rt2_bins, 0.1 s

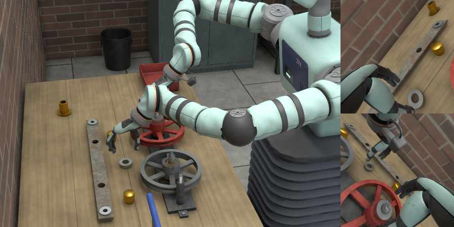R 514 -111 114, 0 0 -100, 100 0 0, 65, tips 12 0 104, 18 77 106, 3 78 105. L 637 14 69, -1 0 -100, -99 16 1, 54, tips 13 -6 104, 18 -72 105, 3 -73 105. Base. Camera 761 1247 970, -18 -83 -53, -98 21 0

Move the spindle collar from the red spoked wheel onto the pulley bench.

0 128 128 128 128 128 128 49 128 128 128 128 128 128 128 128 128 128 127 123 129 129 138 84 128 128 128 128 128 128 128 128 128 128 128 128
